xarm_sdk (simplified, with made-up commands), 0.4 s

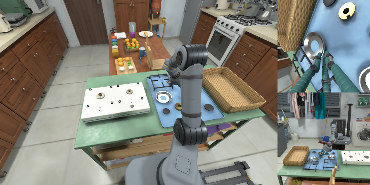R 585 -287 44, 13 -56 -82, -94 20 -29, 16. Base. Head -10 47. Camera 19 155 668, 67 -12 -73, -17 -98 0
arm.set_servo_cartesian([584.6, -287.4, 44.1, -160.6, -29.9, -112.2])
arm.set_gripper_position(106)
base.move(0.0, 0.0, 0.0)
head.move(-10.0, 46.9)

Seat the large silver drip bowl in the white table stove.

arm.set_servo_cartesian([586.5, -297.0, 30.0, -160.6, -29.9, -112.2])
base.move(0.0, 0.1, 0.0)
